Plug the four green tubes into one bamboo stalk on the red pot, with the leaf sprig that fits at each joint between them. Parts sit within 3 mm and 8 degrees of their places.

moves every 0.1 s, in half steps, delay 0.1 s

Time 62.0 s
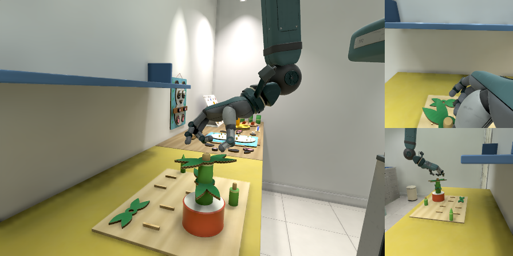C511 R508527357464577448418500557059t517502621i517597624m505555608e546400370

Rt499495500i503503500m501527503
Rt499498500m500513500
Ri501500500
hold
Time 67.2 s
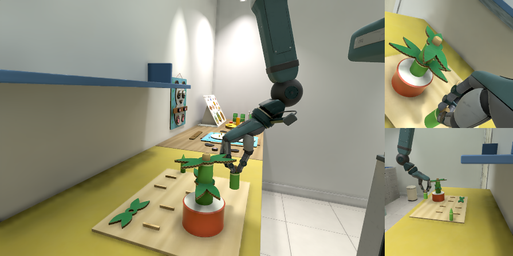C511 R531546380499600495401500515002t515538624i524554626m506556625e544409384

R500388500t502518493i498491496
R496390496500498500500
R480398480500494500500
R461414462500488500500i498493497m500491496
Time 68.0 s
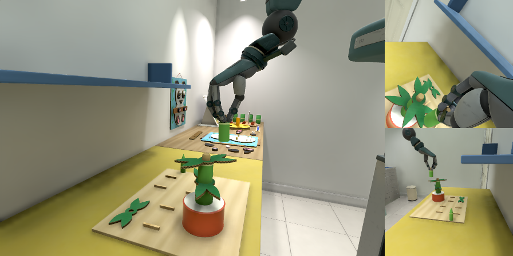C511 R518512368500600495400500501000t515539624i524552625m506556625e561373375

R452516450500490500500
R474520472500494502500
R491514487
hold
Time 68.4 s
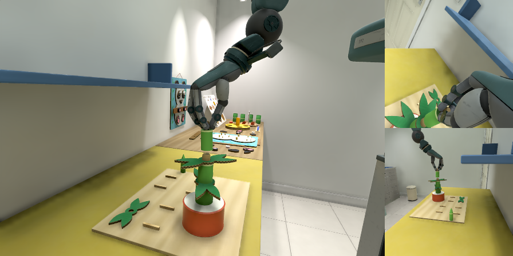C511 R509516358500600495400500494000t515539624i524552625m506556625e558378369

hold
hold
hold
R500502500500498500500
R502502500502496500500
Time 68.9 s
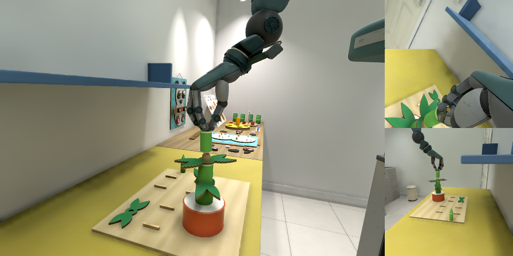C511 R509516358500600495400500494000t515539624i524552625m506556625e558378369

R502502498504496500500
R502502498504494502500t503516494m500490495
R502502498504494502500
R502502498504494502500
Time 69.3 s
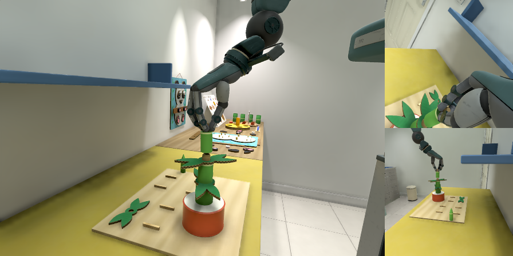C511 R509516358500600497400499491000t515539624i524552625m506556625e558378369

R502502498504494502500
R502502498504494502500
R500502498504494502500
hold
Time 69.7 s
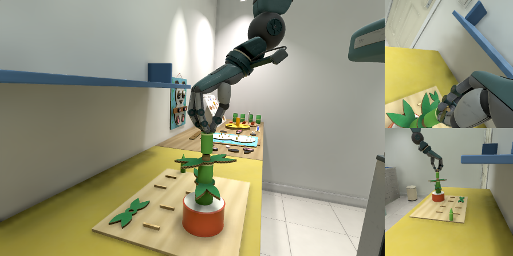C511 R510517358498600500401498486001t515539624i524552625m506556625e557379368

R502500498502496500500
R502502498504496500500
R502506500502496502500
R500510500
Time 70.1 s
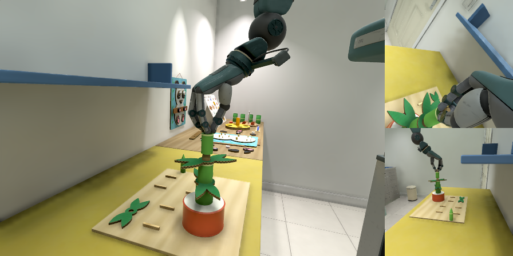C511 R510517357497600502401498483001t515539624i524552625m506556625e557379368

R500514500500500500500
R500518500
R500520500
R500520500
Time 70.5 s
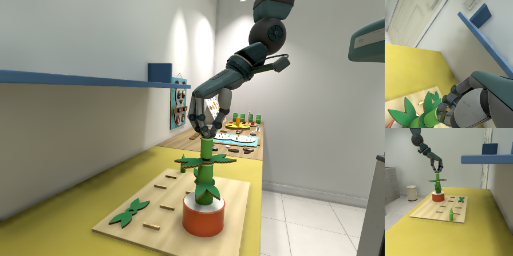C511 R510520357497600502402497482001t515539624i524552625m506556625e556381367

R500520500
R502522500
R500522500t502517493i498493497m500492496
hold
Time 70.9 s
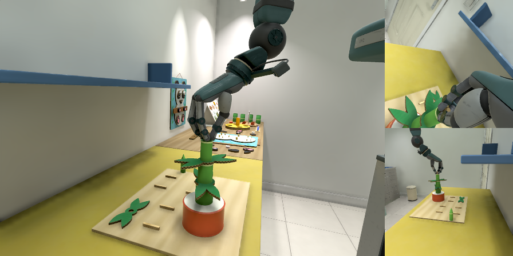C511 R510521358496600502402496483001t515539624i524552625m506556625e555383367

R500522500
hold
R502520500t503521491i497491496m499490495
R502512500t505532484i496486494m499484492
R502504500t505535482i495484493m499483491
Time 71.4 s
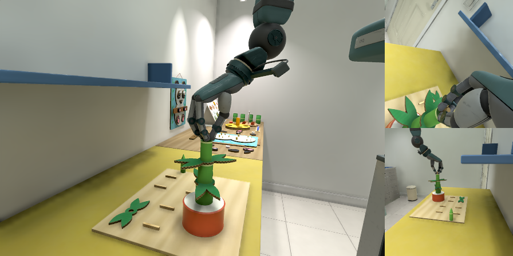C511 R510521358496600502402496483000t515539624i524552624m506556625e555383367

R500500500t503525488i497491495m499489493
R500500498t500505497i498505500m499499498
Rt500482504i500516503m501513503
Rt500480505i501515503m501513503
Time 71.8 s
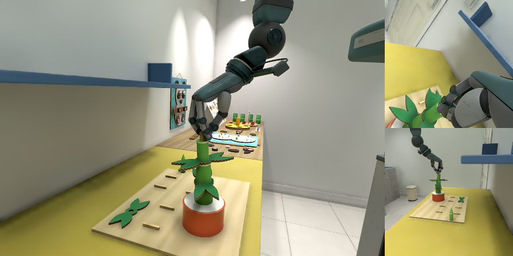C511 R510521358497600502402497483000t514548620i524550623m506555623e555382367

Rt501483504i501514502m501511502
R500502500i500512501m501507501
R500490500i499510501m501505501
R500476500m501502501
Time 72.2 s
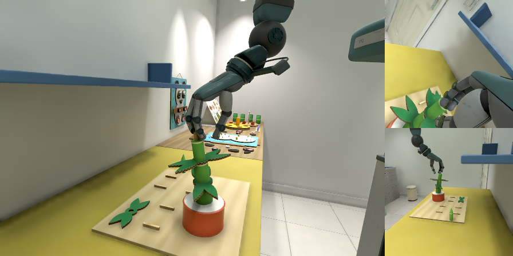C511 R510520357497600502402497483022t515529624i525564625m506568625e556381367

R500466500i498505501
R500466500i499502501m500498500
R500478500i500497500m500496499
Ri501495499
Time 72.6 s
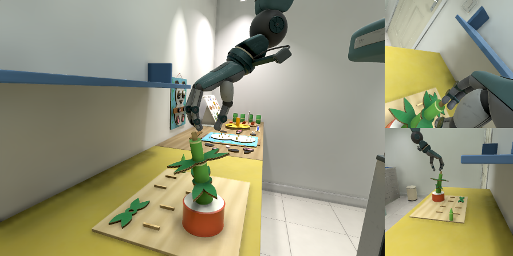C511 R510514357497600502402497483026t515528624i523570626m507568626e559376368

hold
hold
Rt500499500i500501501m499499500
Rt500491502i499511503m499493496
Rt500476502i498526502m498479476
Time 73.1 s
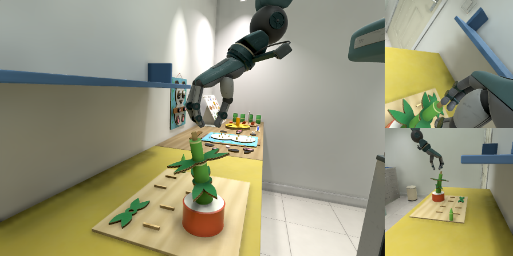C511 R510514357497600502402497483022t515528624i524566625m507565625e559376368

Rt500466500i494532499m499478459
Rt500469497i495528496m500488461
Rt500480496i494516496m501499475
Rm501501488
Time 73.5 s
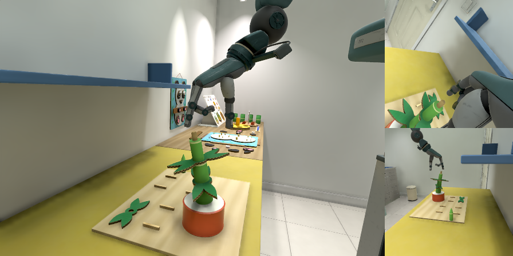C511 R510514357497600502402497483059t515497625i519599626m505542587e559376368

hold
hold
Rm500500499
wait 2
R500484500t500516502i499485501
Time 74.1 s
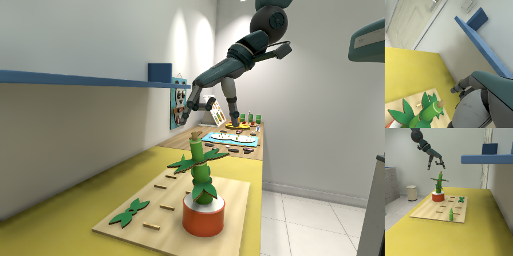C511 R510514357497600502402497483072t515488623i516605624m506543574e559376368

R500466502t500517500i499483498
R500436502t500515498i499485496
R494420501500502500500t500509492i501486483
R476446504496508500500t501511484i501489485
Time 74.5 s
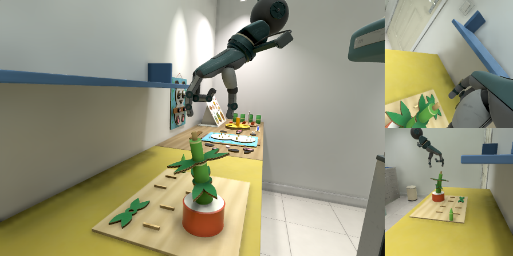C511 R510507358497600502402497483047t515504623i515588623m506543574e564370369

R455490508490516499500t501510486i502490489
R445534509488518499500t501510490i501498497
R445562511490518499500t500504496i500497499
R447574511490518501500t500503499
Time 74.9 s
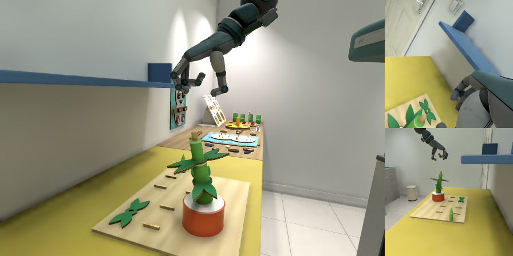C511 R502502359497600497400497492028t516516608i517575608m506543574e565369370

R449576511490518501500t500501499
R449576511490518501500t500505499i501496499m500500498
R449576511490516501500t500501499i500499500m500500499
R449574511490516501500t500503499i500496499m500500498
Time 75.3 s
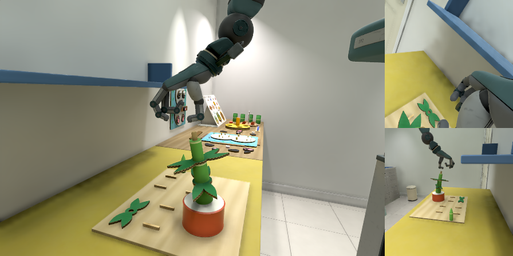C511 R491518360497599489400497505023t516520606i517573607m506543574e553385371

R449574511488518503500t500499500i499502501m500500501
R449576511488518503500i500502501
R449576511490516501500
R449574511490516501500i500501500
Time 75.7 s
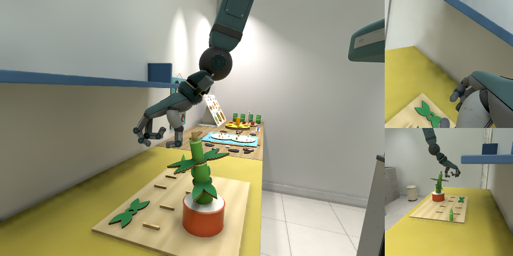C511 R480534362495598482402498518022t516521606i517572608m506543574e545402372

R449574511490516503500
R451578512490516503500
R455582512490514501500
R465586511492512501500
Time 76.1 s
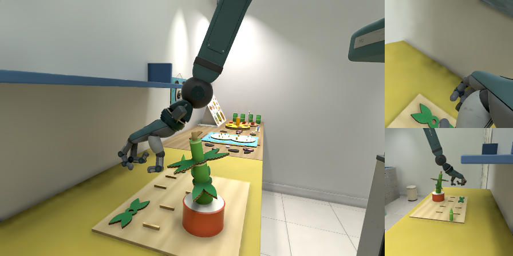C511 R469550364492596475404499529023t516521606i517573608m506543574e542422374

R477588508
R490570505498504502500
R496546502
R500522502500500502500
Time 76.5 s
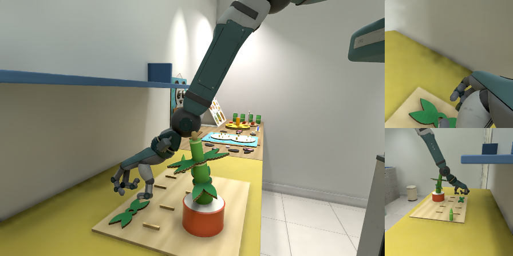C511 R464567365490595471406501534023t516521606i517573608m506543574e543442375

hold
R500500500
R500500500
R500502500
R500514500
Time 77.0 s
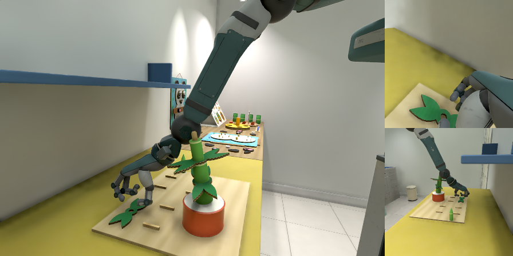C511 R464570365490595471406500534023t516521606i517573608m506543574e543446375

R500526500
R500532500
R500530500
R500518500
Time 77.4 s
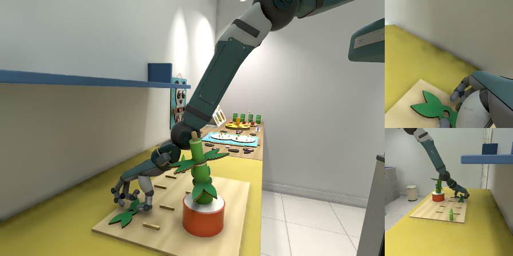C511 R464575365490595471406500534023t516521606i517573608m506543574e545451375

hold
hold
Rt501505500i501495500
hold
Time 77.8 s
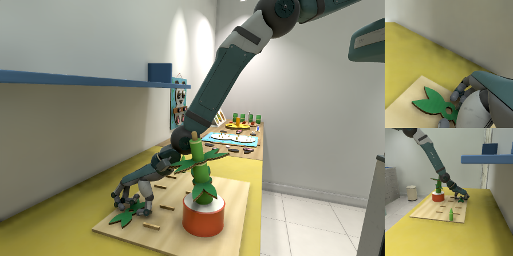C511 R464577365490595471406500534022t516521606i517572607m506543574e545454375

R500502500i500495500
Ri500495500
Rt500502500i500495500
Rt500500501i500500501
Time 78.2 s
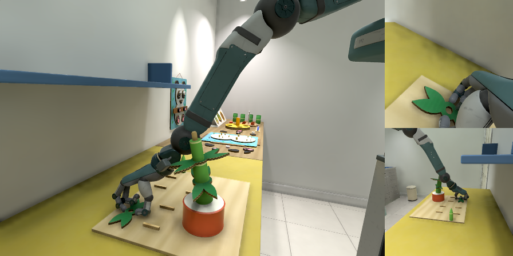C511 R464577365490595471406500534015t517525606i517567608m506543574e546454375

Rt499500500i500499499
Rt500502499i501497498m500500497
Rt500504498i501494497
Ri501495498m500500497
Rt500506498i501493498m500500497
Rm500500497
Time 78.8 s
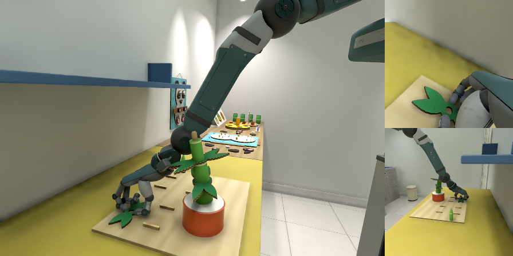C511 R464577365490595471406500534015t517526606i518566607m506543571e546454375

Rm500500497
Rm500500497
hold
Rm500500497
hold
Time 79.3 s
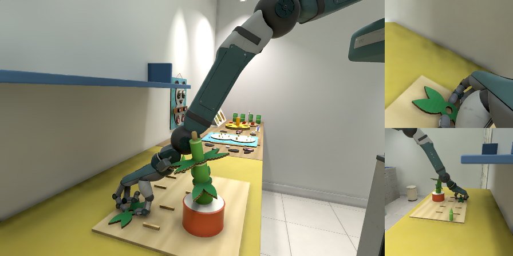C511 R464577365490595471406500534014t517526606i518567608m506544566e546454375

R500500500m500500497
R500494500
R500484500t500504498i501493498m500501498
R500464500t500502499i501495499
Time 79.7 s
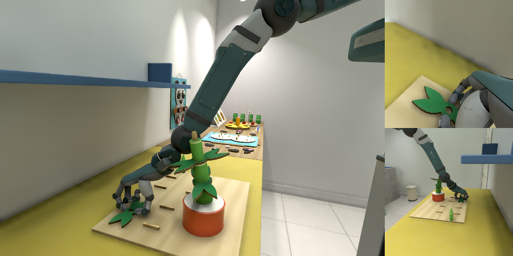C511 R464575365490595471406500534014t517526607i517567608m506544563e545452375

R500444500t500501499i501496499m500501501
R504422500m500500502
R512404499t500502499i500496498
R527400494i500495498
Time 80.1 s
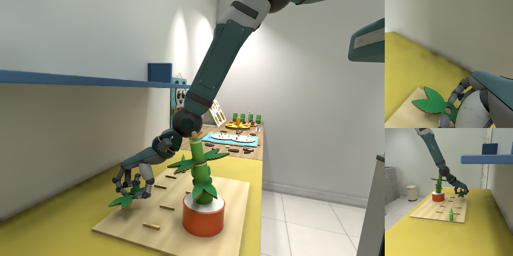C511 R465560365489595471406500534015t518526607i518566608m506544564e542434375

R543402490500498500500t500503498
R555410489t500504498i501494498m500500499
R563414488500496498500t500505497i501493497
R568418486
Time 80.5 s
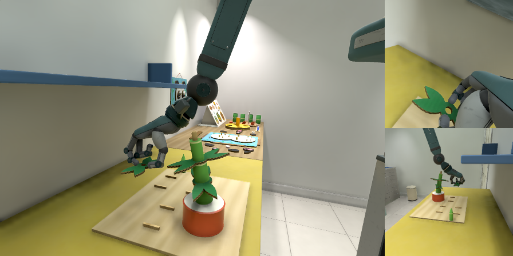C511 R474543363489595471406499533015t518526607i517566608m506544564e542416374

R570418486500496498500m500501499
R570418486
R570418486500496498500
R568420484
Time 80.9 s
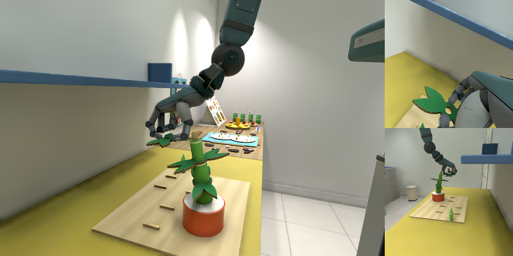C511 R488525361490595471405499531015t518526607i517566608m506545563e548395373

R570420484500496498500
R574424485500496500500
R574442485500496500500
R553498487500496498500
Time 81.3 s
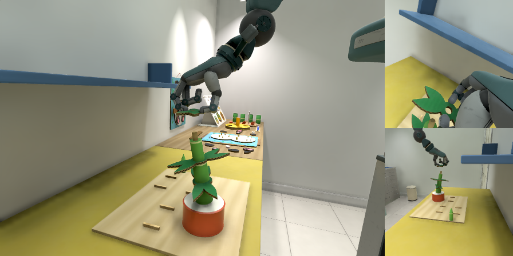C511 R503509359490595471404499529015t518526607i517566608m506545563e558377371

R527552490
R509564495t499504498
R502546498t499502499i501495498
R502522500t499501499i501496499m500499501
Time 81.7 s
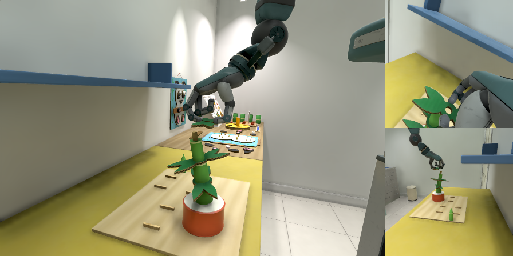C511 R509517357492595471404500527015t518526607i517566608m506545563e556380370

Rm500499502
hold
Ri500496498m500500502
hold
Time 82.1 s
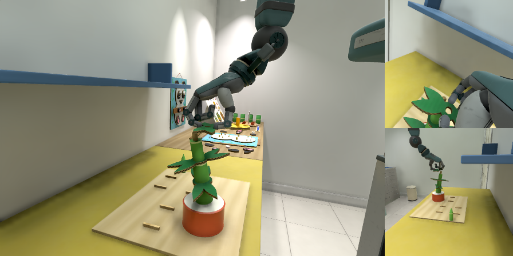C511 R509519357492595471404500527015t517526607i518566608m506544565e555383370

hold
R496498500500500498500
R490498497502498496500
R482496494503496492500
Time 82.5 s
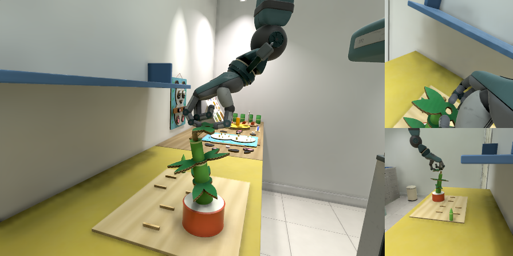C511 R508519357493595471404501527015t517526607i517566608m506545566e555383370

R479496492505494488500
R475498492505494486500
R477502492503496486500
R480502494503496490500
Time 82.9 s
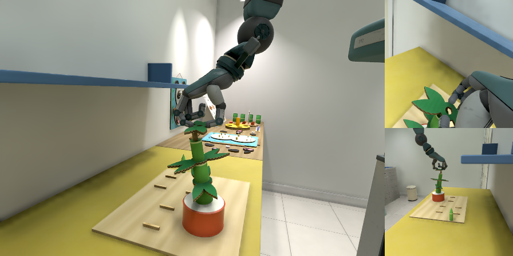C511 R504519356502596474403508523015t517526607i517566608m506545566e555381369

R486502497503496494500
R494502497502498496500
hold
R500500500
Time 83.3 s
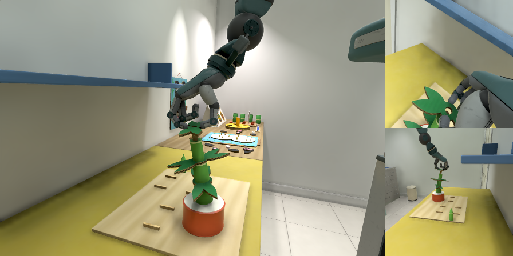C511 R502519355507597475403512522015t517526607i517566608m506545566e555382369

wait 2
R500502502
R500506502
R502510500
R502512500
R504514500
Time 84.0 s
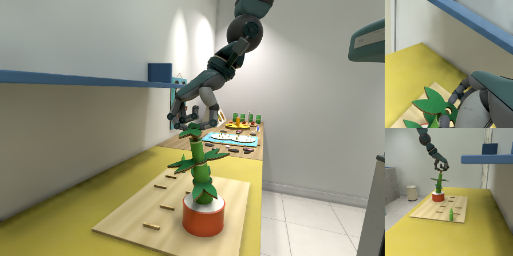C511 R502520355507597475403512522015t517526607i517566608m506545566e555383369

R504518502
R504520502
R504516502
R502508500
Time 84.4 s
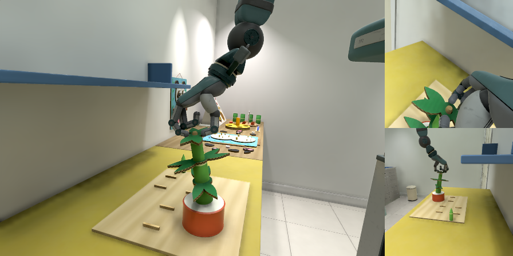C511 R503524355507597476403512522015t517526607i517566608m506545566e553386369

hold
hold
hold
Ri500498499
Rt500500501i500499500
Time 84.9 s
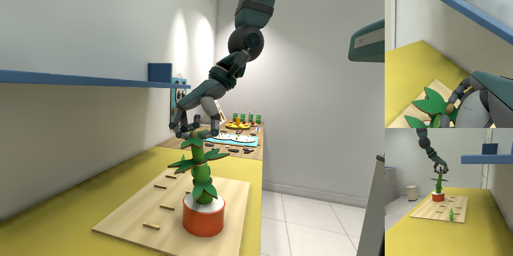C511 R503525355507597476403512522015t517526607i517566608m506545566e552387368

Rt500498500i500502500
Rt499495501i499504500
Rt499491501i499511499m500500502
Rt499493499i499509499m500499505
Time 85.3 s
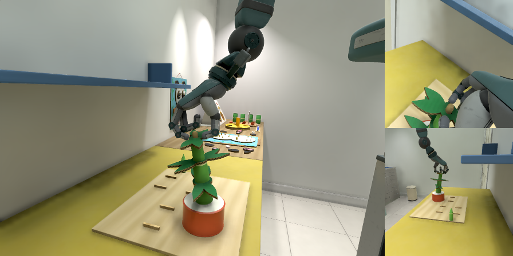C511 R503525355507597476403512522018t517524607i517568608m506545566e552387368

Ri499505500m500500506
Rt500500499i500501500m500500505
Rm500500504
hold
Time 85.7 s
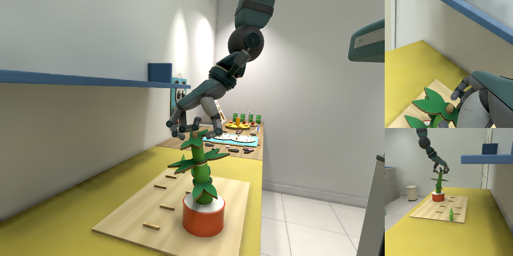C511 R503525355507597476403512522028t516517607i516576608m506544572e552387368

hold
hold
R498494500
R496482500
R494468497502498500500
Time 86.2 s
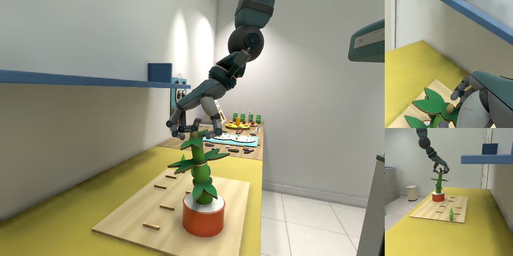C511 R503524355507597475403512522027t516518607i516576608m506544574e553385369

R492458497504492498500
R492456497508486497500
R492460499510482497500
R494470499510484497500
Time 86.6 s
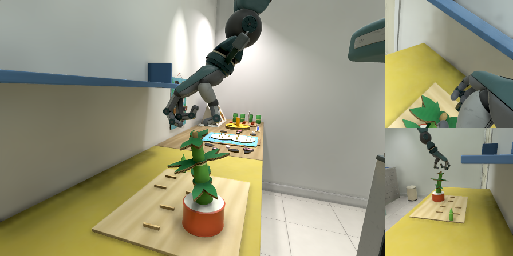C511 R501516355509598480402512515027t516518607i516576608m506544574e557379369

R496482500506488497500
R498490498504494498500
hold
hold
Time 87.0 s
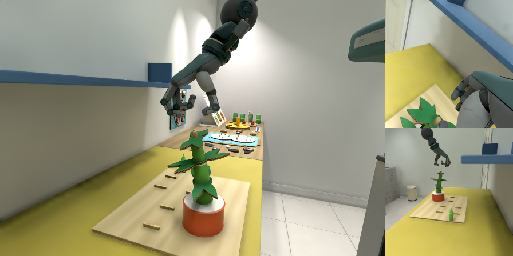C511 R501512355512598485401514509027t516518607i516576608m506544574e559377369

R500500500500500500500
hold
Rt500499501i500501502m500500501
Rt501495508i500507510m500501512
Rt501486516i502518517m499514535
Rt500477515i505524513m499537546
Rt498476508i507519506m501557537
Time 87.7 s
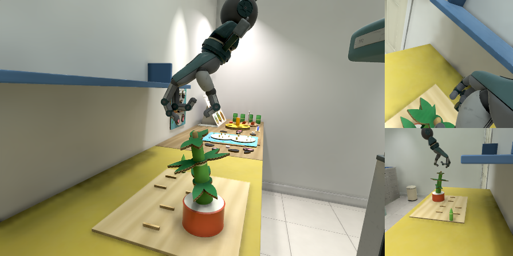C511 R501512355512598485401513509038t517512615i516585619m506545589e559377369

Rt501484502i506510501m502549517
Rt499493500i503504500
Rt499498499m500511499
hold
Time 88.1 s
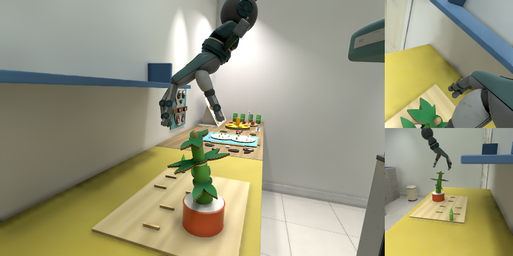C511 R501512355512598485401513509096t517489623i523605625m507603626e559377369

Rt499514501i500488501m500489500
Rt500517501i500485501
R500500500502498498500t500516501i500487500m500488500
R500502500502496498500t500513500i501489500m500489500
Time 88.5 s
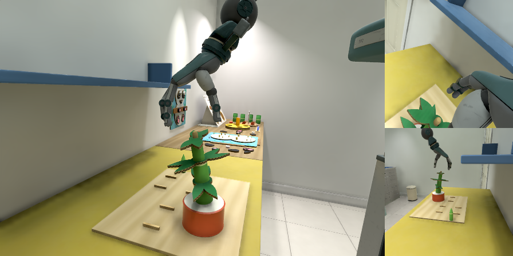C511 R501512355512598485401513509081t515499624i523595626m506596626e559377369

R500502500504494498500t500514500i501488500m500488500
R500502500504492498500t500514500i500488500m500488500
R500504500504492498500t500512500i500488500m500488500
R500504500504490498500t500509500i500488500m500488500
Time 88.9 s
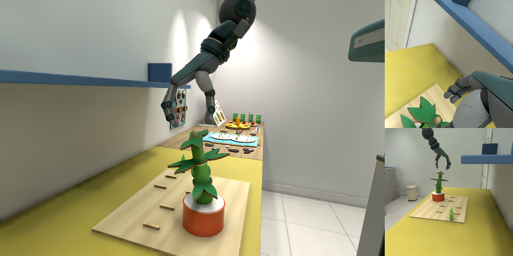C511 R501513355514598488401515505051t515516624i524580625m506583626e559377369

R500504500506490499500t500504500i500493500
R502506498506488499500t500508498i499495499m500495498
R502506498506488499500t500502500i500497500m500495500
R500504500506490499500t500508498i499494499m500494498
